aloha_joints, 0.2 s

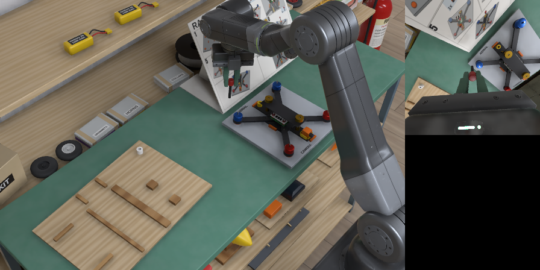R joints 8 47 61 0 72 34, 658 -149 1022, 0 0 -100, -66 -75 0, 16. Torso joints 497. Base. Camera -73 733 2004, 47 -50 -73, -72 -70 1
[0.138, 0.827, 1.057, 0.001, 1.253, 0.585, 0.15, 0.497, 0.000, 0.000, 0.000]

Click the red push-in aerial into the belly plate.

[0.222, 0.833, 1.059, -0.006, 1.252, 0.450, 0.00, 0.497, 0.000, 0.000, 0.000]
